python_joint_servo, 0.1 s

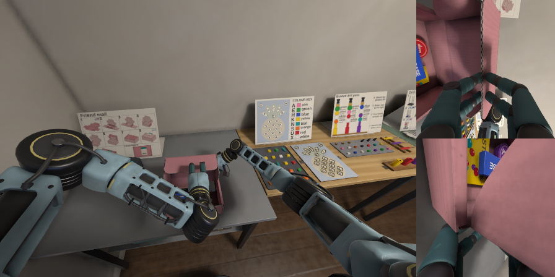R joints 48 20 -51 52 94 -70 -84, 559 -63 840, -3 72 -69, -4 69 72, 7, tips 19 -12 131, 19 11 131, -19 11 131, -19 -11 131. L joints 97 6 -120 121 21 -99 -54, 461 -21 1011, 93 -3 -37, 37 -1 93, 0, tips 19 6 129, 19 -8 131, -19 -10 128, -19 6 128. Torso joints 734. Base. Camera 137 -14 1443, 75 -11 -66, -15 -99 0
right.servo_j([0.846, 0.353, -0.894, 0.906, 1.636, -1.222, -1.460])
right.gripper.move(0.007)
right.move_thumb(0.019, -0.012, 0.131)
right.move_index(0.019, 0.011, 0.131)
right.move_middle(-0.019, 0.011, 0.131)
right.move_ring(-0.019, -0.011, 0.131)
left.servo_j([1.687, 0.096, -2.089, 2.109, 0.365, -1.733, -0.949])
left.gripper.move(0.000)
left.move_thumb(0.019, 0.006, 0.129)
left.move_index(0.019, -0.008, 0.131)
left.move_middle(-0.019, -0.010, 0.128)
left.move_ring(-0.019, 0.006, 0.128)
torso.move(0.734)
base.move(0.000, 0.000, 0.000)

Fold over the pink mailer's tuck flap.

right.servo_j([0.848, 0.350, -0.894, 0.898, 1.637, -1.223, -1.463])
left.servo_j([1.614, -0.010, -2.242, 2.005, 0.175, -1.837, -0.843])
left.move_thumb(0.019, -0.002, 0.126)
left.move_index(0.019, 0.010, 0.121)
left.move_middle(-0.019, 0.000, 0.123)
left.move_ring(-0.019, -0.004, 0.124)
